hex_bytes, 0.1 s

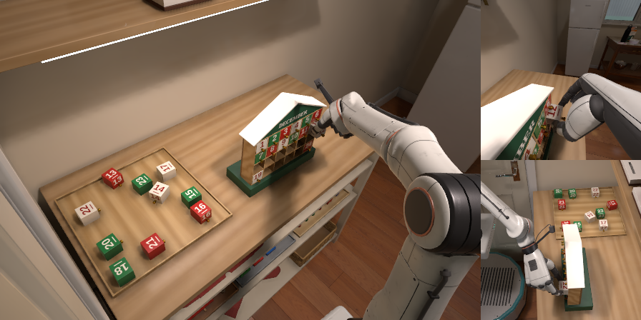R 310 668 842, -31 85 43, 81 0 59, 21, tips 19 39 176, 21 97 178, 9 64 89, -14 61 79, -31 59 72. Base. Camera 852, 4 71 71, 100 -6 0

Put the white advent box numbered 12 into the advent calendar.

815801813800800800F51800800800800800800800800800800800800800800800800800800
